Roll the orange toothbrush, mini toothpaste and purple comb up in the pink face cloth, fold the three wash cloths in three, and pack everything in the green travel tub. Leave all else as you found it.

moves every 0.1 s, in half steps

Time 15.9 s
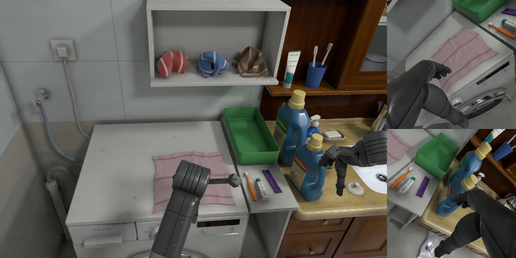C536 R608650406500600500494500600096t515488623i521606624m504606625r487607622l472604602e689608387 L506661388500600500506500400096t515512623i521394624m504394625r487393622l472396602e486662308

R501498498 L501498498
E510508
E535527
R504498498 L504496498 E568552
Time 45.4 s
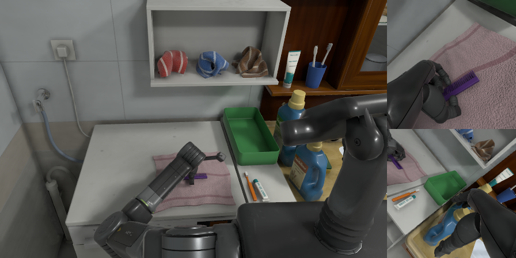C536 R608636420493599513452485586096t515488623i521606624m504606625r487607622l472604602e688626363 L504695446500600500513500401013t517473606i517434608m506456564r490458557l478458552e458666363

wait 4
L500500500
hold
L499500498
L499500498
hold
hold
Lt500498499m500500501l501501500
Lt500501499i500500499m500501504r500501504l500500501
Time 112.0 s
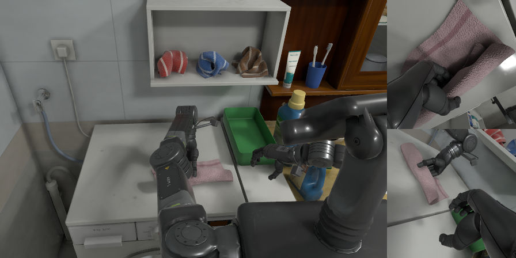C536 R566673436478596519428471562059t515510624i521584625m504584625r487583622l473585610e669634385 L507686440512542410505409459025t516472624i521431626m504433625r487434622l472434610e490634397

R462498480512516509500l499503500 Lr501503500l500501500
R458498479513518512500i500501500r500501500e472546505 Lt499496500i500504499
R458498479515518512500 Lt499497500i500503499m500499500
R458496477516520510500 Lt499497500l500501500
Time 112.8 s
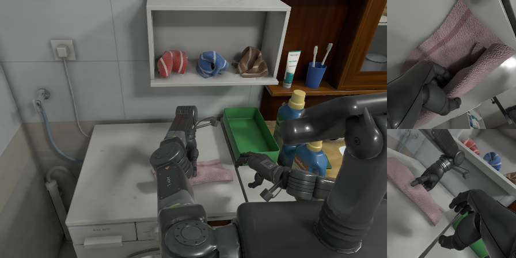C536 R549672428471585544452447570062t515508624i521585625m504585625r487586621l472589609e653656386 L507686440512542410505409459026t516474624i521431626m504433625r488435622l472435610e490634397

R457498481514520510500l500501499e437550502 Li500502500
R452504487514518508500e431544503
R450510495515518506500e426542497 Lt499495499i500503499
R446516501515518506500l500502499e423542493 Lt499496500m500499500
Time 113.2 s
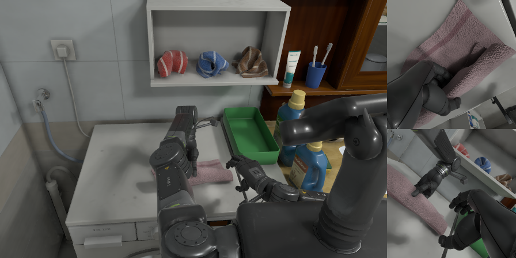C536 R539673426473578557466437570062t515508624i521585625m504585625r487586621l473587610e639667385 L507686439512542410505409459026t516473624i521431626m504433625r488435622l472435610e490634397

R445518504515518506500l500502499e421538492
R445520506515520506500e420532492
R444520508515520504500l499503499
R444520508515518504500 Li500503500
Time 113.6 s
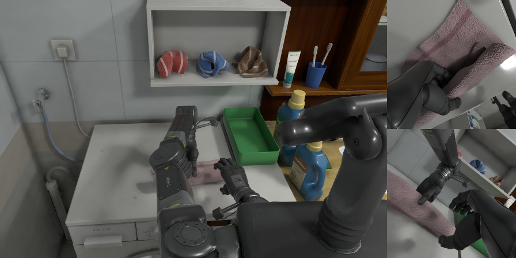C536 R528677428479570568479429567062t515508624i521585625m504585625r487586621l474585610e622674383 L507686439512542410505409459027t516474625i521431625m504433625r488435622l472435610e490635397

R446522509514516504500 Lt500497499
R457524516511514505500 Li500502500
R469526525507510504500
R481524534e476492504
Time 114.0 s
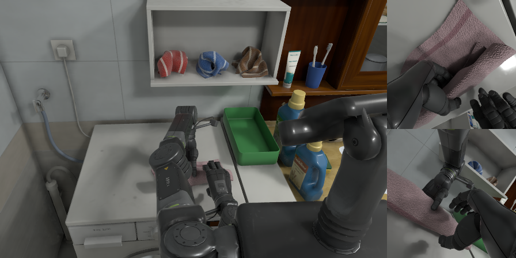C536 R518682432484564575487423563062t515508624i521585625m504585625r487586621l473585610e609677380 L507686439512542410505409459027t516474624i521431626m504433625r488436622l472435610e490635397

R489518541
R493508542
R493502533
R496498522
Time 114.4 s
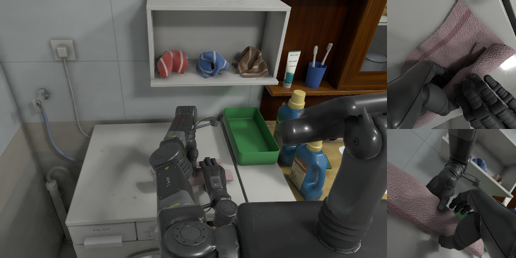C536 R516685440484564575488423563062t515508624i521585625m504585625r487586621l473585610e606674382 L507686439512542410505409459026t516474624i521431626m504433625r488436622l472435610e490634397

R499498512
hold
hold
hold
Lt499498500
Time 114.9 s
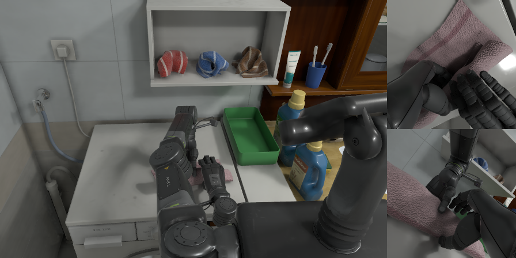C536 R515685442484564575488423563063t515508624i521585625m504585625r487586621l473585610e606674382 L507686439512542410505409459026t516474624i521431626m504433625r488436622l472435610e490634397

hold
hold
Rt500502500
hold
Rt500502501
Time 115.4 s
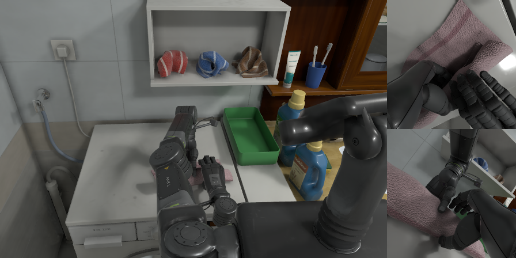C536 R516685442484564575488423563062t515508624i521585625m504585625r487586621l473585610e606674382 L507686439512542410505409459027t515474625i521431626m504433625r488436622l472435610e490634397

hold
Rt500507500i500494500m500494500r500494500l499500499
Rt500511500i500488500m500489500r500489500l499494499
Ri500488500m500488500r500488500
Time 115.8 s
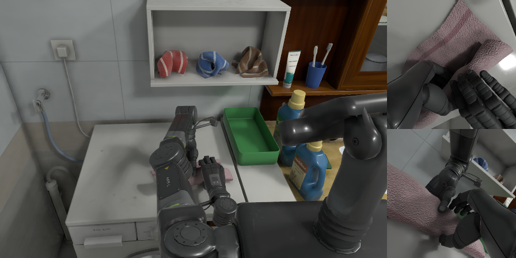C536 R516685442484564575488423563053t515512625i521580625m504580625r487581621l473583611e606674382 L507686439512542410505409459027t515474625i521431626m504433625r488436622l472435610e490634397

Rt500511500i500488500m500488500r500488500
Rt501510500i500488500m500488500r500488500l500494499
Rt501511499i500488500m500488500r500488500l500489500
Rt501503499i500498499m500499499r500494500l500489500
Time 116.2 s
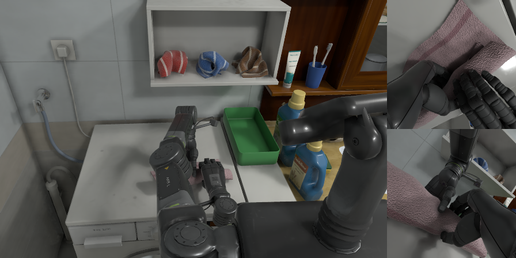C536 R516685442484564575488423563035t514517625i521569626m504567626r487567622l472574609e606674382 L507686439512542410505409459029t516475625i521431626m504433625r488436622l472435610e490634397

Rt501510499i500495499m500498499r500495500l500490500
Rt502514498i499493498m500497499r500496500l500492500
hold
hold
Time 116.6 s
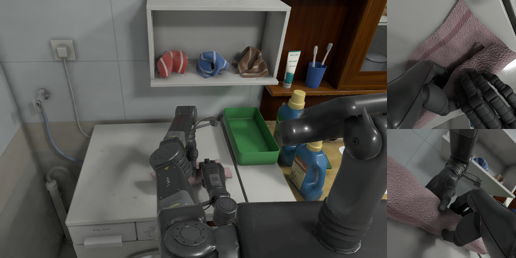C536 R516685442484564575488423563029t514522625i521568626m504565625r487561622l472563610e606674382 L507686439512542410505409459029t515476625i521431626m504433625r488436622l472435610e490634397

Ri500492498r500498500
Rt502512498l500499500
R502498501m501497499
Rt502513498
Rm500496499
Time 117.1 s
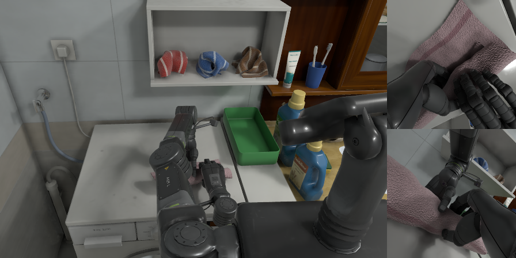C536 R516685442484564575488423563029t514522625i521567626m504564625r487559622l472561610e606674382 L507686439512542410505409459030t515476625i521430626m504433625r488436622l472435610e490634397

Ri500491499
Rr500499500l500499500
R502500501t502513497
Ri499490498m500495499r500498500l500498500 L502500494
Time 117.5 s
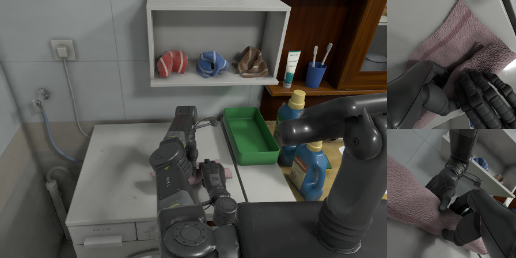C536 R516685442484564575488423563028t514522625i522566626m504564626r487558622l472560610e606674382 L507686439512542410505409459030t516476625i521430626m504433625r488436622l472435610e490634397

Rt502514497
hold
R500500500
Rm501498499r500499500l501499500
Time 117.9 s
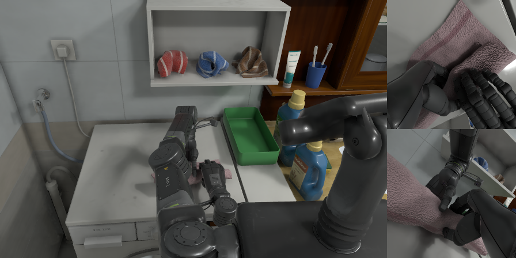C536 R516685442484564575488423563023t514525624i521566626m504560625r487557622l472559610e606674382 L507686439512542410505409459032t516478625i521430626m504433625r488435622l472435610e490635397

Rt502511498
hold
R502500501
Ri500490497m500498499
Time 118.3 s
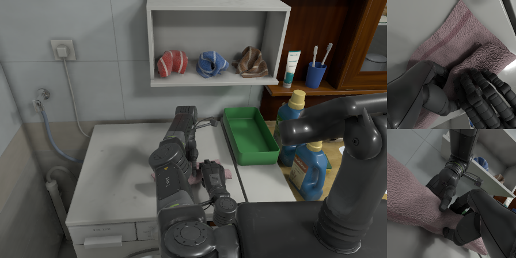C536 R516685443484564575488423563022t514526624i521566626m504560625r487557622l473558610e606674382 L507686439512542410505409459032t516478625i521429626m504433625r488435622l472435610e490635397

hold
Rt502511498
hold
hold
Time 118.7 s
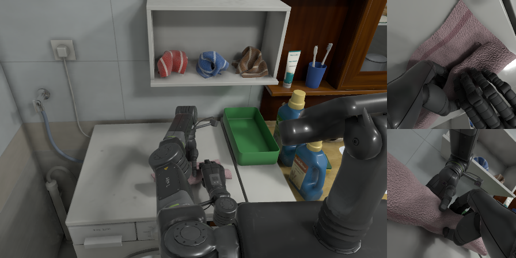C536 R516685443484564575488423563022t514526624i521565626m504560625r487556622l473558610e606674382 L507686439512542410505409458032t516478625i521429626m504433625r488435622l472435610e490635397

hold
hold
hold
hold
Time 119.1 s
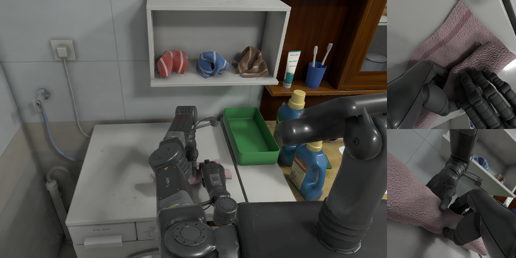C536 R516685443484564575488423563022t514526624i521565626m504560625r487556622l473558610e606674382 L507686439512542410505409458032t516478625i521429626m504433625r488435622l472435610e490635397

hold
L501500498500500500500t499495499i500502499m500498500r500500499l500499500
L501498498504500501500t499504500i500494500m500490501r500490501l500490501
Rt502511498r500499500 Lt499515500i500484500m500480501r500478500l499480501
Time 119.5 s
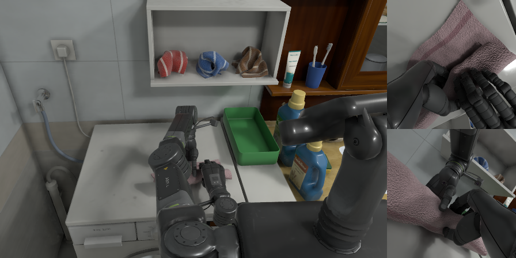C536 R516686443484564575488423563022t514526624i521566626m504560625r487556622l473558610e606674382 L507686440512543411506410457033t516478625i521428626m504431625r488433622l472433610e489635396

Rl500499500 L499496496504500499500t499519499i500481500l500475499
Rm500498500 L501496496t499517499i500484499m500480500l501484498
Rt502510498 L499498496504500501500t500509499i500487499m500479499r500488498l501491497
Ri499493499m500498500r500499500 L499500498504500501500i500489499m499479498r500489498
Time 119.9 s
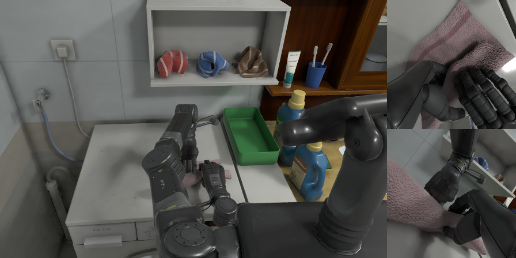C536 R516686443484564575488423563017t514528624i521562625m504559625r487556622l473557610e606674382 L507684439511546412506411454066t515497625i521412626m504418626r488414622l473410609e485636395

Rl500499500 L499502498504500501500i500490499m499480498r500490498
Rr500498500 L499502496502498501500m499482498r500493499
Rt502511498i500492498m500497500l500498500 L499504496502498501500i501493499m499483498
L499504496504500501500t500499500m499484498r500497500
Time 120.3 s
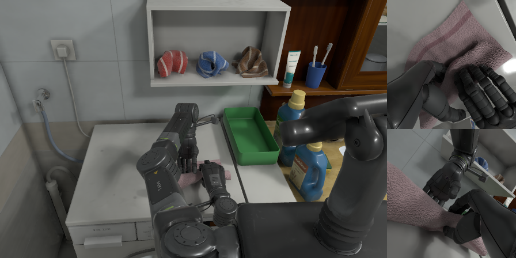C536 R516685443484564575488423562016t514529624i521561626m504558625r487554622l473556610e606674382 L507683439511549413506413452074t515498624i521407625m504410625r488405621l473409609e482636394

Rm500497499r500498500 L499502498504500501500i501496499
Rm500497499l500498500 L499500498504500499500r500500501
Rt501509498r500498500 L499500496i501499500m499488499r500501501e481496495
Rt501507499i500494499m500498500 L499500496504498501500r500503501e479494494
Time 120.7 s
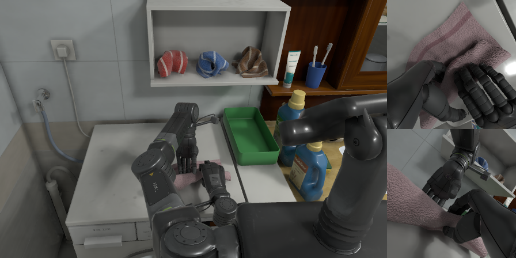C536 R516686443484564575488423563015t514528625i521560626m504557625r487553622l473554610e606674382 L506682439511551415506414449077t515497624i521404624m504406624r488405621l473409609e478637393

Rt501506499i500495499 L500498494i501502501m499491500r500504500e483494495
Rt501506499 L502498494504500501500i501503501m498493500e485496496
Rr501498499l500499500 L500498494i501505501e485494494
L501498498504500501500i501507501m498496500e489494495
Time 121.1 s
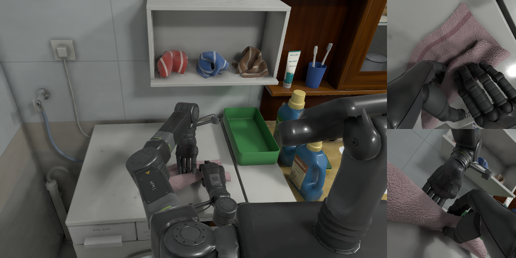C536 R516685443484564575488423563016t514527625i521560626m504556625r487552622l473553610e606674382 L506682438511554416507416447079t515497624i521403624m504403625r488408621l473409609e475635392

Rt501506499 L499498504506500502500i501508501m499497500e492492498
L499498510512500501500i500508501m499499500e490494497
L499498518516500500500i500508501m499499500
L498498524522500502500m499500500
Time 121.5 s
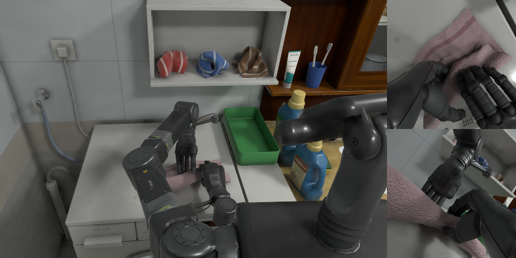C536 R516685443484564575488423563014t514528625i521558626m504556625r488550621l472553610e606674382 L505682441511560421508420440076t515497624i521409625m503404625r488408621l473409608e473634392

L497498526526500503500m500501500
L498496524528500503500m500502500
Ri500498500l500499500 L496496522530500504500m501503500
L495492519528500503500i500499500m501503500
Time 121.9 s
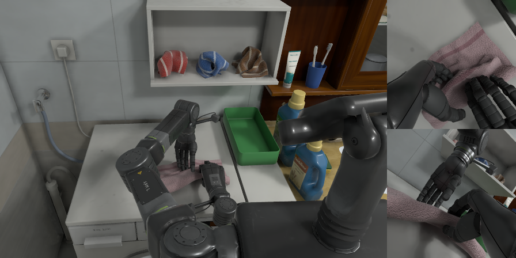C536 R516686443484564575488423563011t515530625i521556625m504556625r488550621l472552610e606674382 L504683447509575434510434426072t515497624i521413626m503406625r488408621l473409608e468634390

L492486514528500503500i500497500m501503500
L488474507524500504500
Rm500498500 L484464500522500504500
Rr500499500 L481460495520500503500i500499500
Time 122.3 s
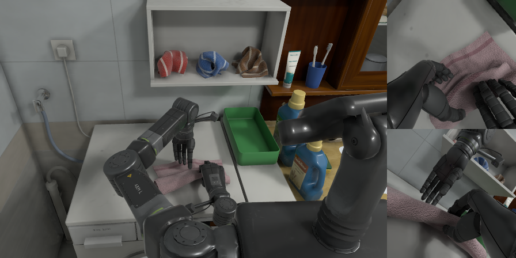C536 R516686443484564575488423563010t515530625i521555625m504556625r488550621l472552610e606674382 L501679450507586449511448415072t515497624i521410626m504409625r488408621l473408608e461633386

L477460492520500501500
Ri500499500 L474466489521504499500
Rt500504499l500499500 L469476484523508500500
L468482479525512500500
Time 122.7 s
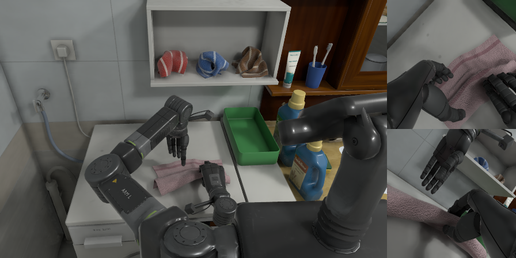C536 R516686443484564575488423563010t515530625i521555625m504555626r488550621l472551610e606674382 L495673448505593463509463408073t515497624i521410626m504409625r488408621l473408608e452632379

L467484477525512500500
L467484477525512500500
L466486479525514500500
L466484479527514499500
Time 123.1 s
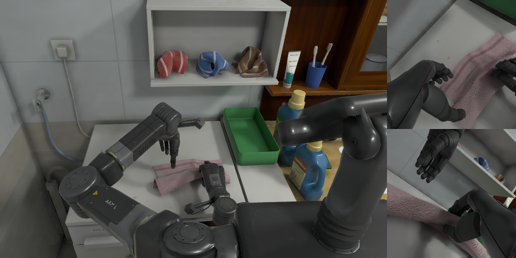C536 R516686443484564575488423563010t515530625i521555626m504555626r488550621l472551610e606674382 L488670445502598481500481402073t515497624i521410626m504409625r488408621l473408608e441632367

L466486479527512499500
L466486479525512500500
L468486479523512500500
L474488481521510499500
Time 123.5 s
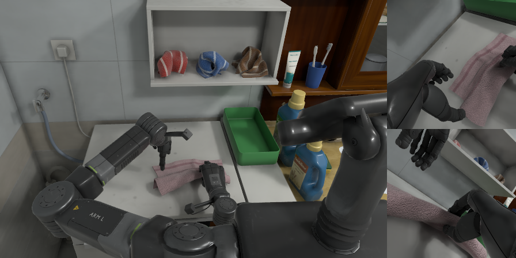C536 R516686443484564575488423563009t515531625i521555626m504555626r488550621l472551610e606674382 L480667441501600500491500400073t515497624i521410626m504409625r488408621l473408608e432632354

L479488484519508499500
L487492488513506499500
L491494494506504500500
L497496497
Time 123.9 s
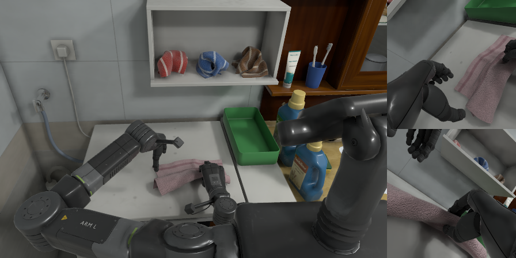C536 R516686443484564575488423563009t515531625i521555626m504555626r488550621l472551610e606674382 L477666439502600510486510401073t515497624i521410626m504409625r488408621l473408608e429630346

hold
hold
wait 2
L505496497
hold
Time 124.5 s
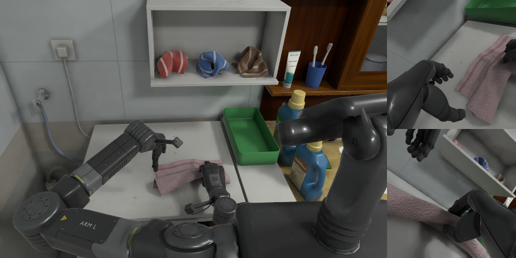C536 R516686443484564575488423563009t515531625i521555626m504555626r488550621l472551610e606674382 L476666439502600509486510401073t515497624i521410626m504409625r488408621l473408608e428630346

hold
hold
Rt500502500i500501500m500501500r499502501l499503500
Rt500494500i500511501m499510500r499509501l497512501
R501498496t500487500i500519501m500518500r499525501l498524501
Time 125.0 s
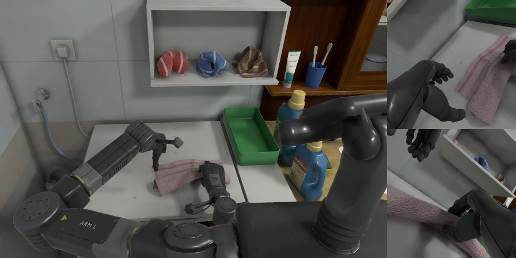C536 R516686443484564575488423563013t515530625i521557626m504558626r487552622l471554610e606674382 L477666439502600510486510401073t515497624i521410626m504409625r488408621l473408608e428630346

Rt500485500i500522500m500521500r499528500l500525500
Rt500488499m500516499r501521499
Rl501510499
Rl502505499
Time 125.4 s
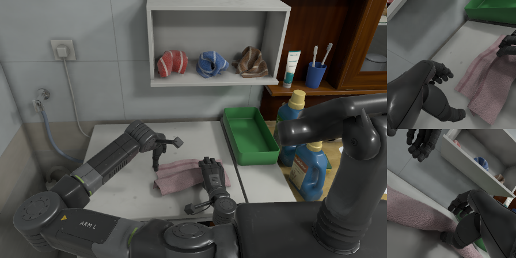C536 R516686442484564575488423563049t515515624i521578626m504579625r487579622l471579610e606674382 L477666439502600510486510401073t515497624i521410626m504409625r488408621l473408608e428630346

hold
hold
hold
hold
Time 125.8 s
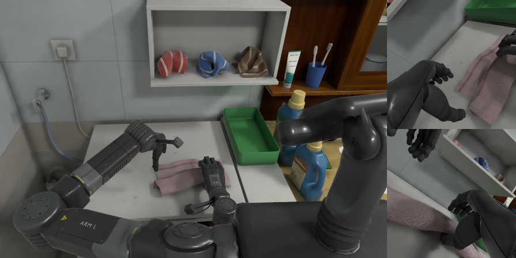C536 R516686442484564575488423563051t515514624i521579626m504580625r488580622l473582609e606674382 L477666439502600510486510401073t515497624i521410626m504409625r488408621l473408608e428630346

hold
R503498497
R503498495
hold
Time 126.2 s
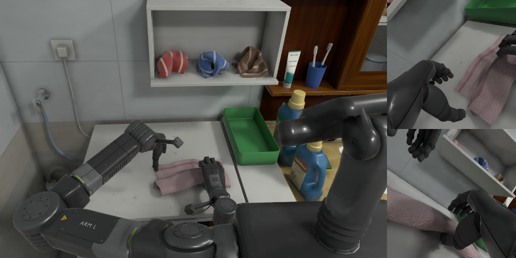C536 R516686442484564575488423563051t515514624i521579626m504580625r488580622l473582609e606674382 L477666439502600510486510401073t515497624i521410626m504409625r488408621l473408608e428630346

R502498494
hold
R502498494
hold
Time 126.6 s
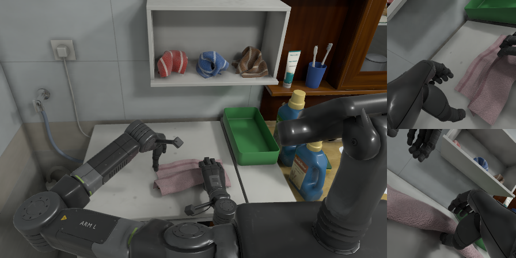C536 R516686441484564575488423563051t515514624i521579626m504580625r488580622l473582609e606674382 L477666439502600510486510401073t515497624i521410626m504409625r488408621l473408608e428630346

R503498497
R503498497
hold
hold
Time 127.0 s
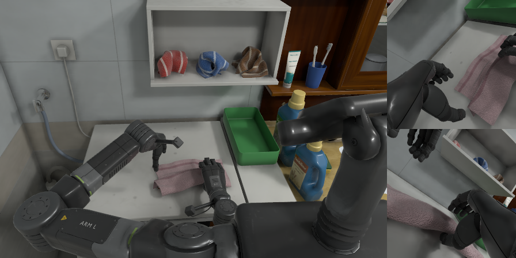C536 R516686441484564575488423563051t515514624i521579626m504580625r488580622l473582609e606675382 L477666439502600510486510401073t515497624i521410626m504409625r488408621l473408608e428630346

hold
R503496488
R505490481
R507484473e506500502
